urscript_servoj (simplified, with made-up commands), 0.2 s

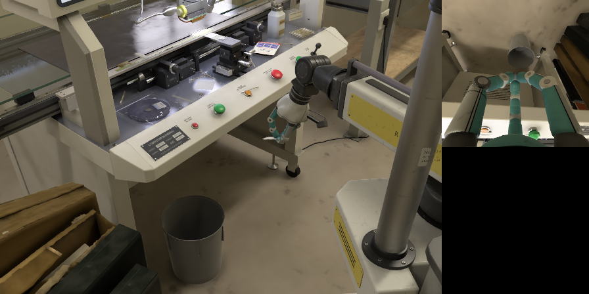R joints -25 7 4 10 -73 -91, 505 259 706, 20 27 -94, -44 88 16, 5, tips 0 -10 145, 9 6 145, -9 5 144. Torso joints 458. Camera -555 480 1432, 82 -4 -58, -6 -100 -3
servoj([-0.4434, 0.007, 0.004, 0.1666, -1.2745, -1.5934])
rq_move(247)
set_thumb([0.000, -0.010, 0.145])
set_index([0.009, 0.006, 0.145])
set_middle([-0.009, 0.005, 0.144])
set_torso([0.458])

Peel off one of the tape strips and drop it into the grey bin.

servoj([-0.4426, 0.007, 0.004, 0.1680, -1.2738, -1.5944])
rq_move(248)
set_index([0.009, 0.005, 0.144])
set_torso([0.430])
